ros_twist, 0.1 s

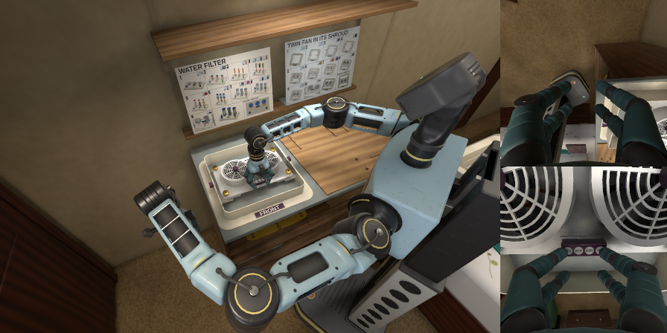R 489 86 83, -7 3 -100, -47 -88 1, 41, tips 19 -29 131, 19 28 130, -19 28 131, -19 -28 131. L 455 446 180, -8 -15 -99, 86 -50 0, 32, tips 19 24 131, 19 -24 131, -19 -24 131, -19 24 131. Base. Camera 74 566 828, 48 -50 -72, -76 -65 -6

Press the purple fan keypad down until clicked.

right_twist: {linear: {x: -0.002, y: 0.000, z: -0.035}, angular: {x: 0.00, y: 0.00, z: 0.00}}
right_gripper: {position: 0.038}
right_thumb: {thumb_x: 0.000, thumb_y: 0.010, thumb_z: 0.002}
right_index: {index_x: 0.000, index_y: 0.000, index_z: 0.000}
right_middle: {middle_x: 0.000, middle_y: 0.000, middle_z: 0.000}
right_ring: {ring_x: 0.000, ring_y: 0.000, ring_z: 0.000}
left_twist: {linear: {x: 0.000, y: 0.000, z: 0.000}, angular: {x: 0.00, y: 0.00, z: 0.00}}
left_gripper: {position: 0.032}
left_thumb: {thumb_x: 0.000, thumb_y: 0.000, thumb_z: 0.000}
left_index: {index_x: 0.000, index_y: 0.000, index_z: 0.000}
left_middle: {middle_x: 0.000, middle_y: 0.000, middle_z: 0.000}
left_ring: {ring_x: 0.000, ring_y: 0.000, ring_z: 0.000}
cmd_vel: {linear: {x: 0.000, y: 0.000}, angular: {z: 0.00}}
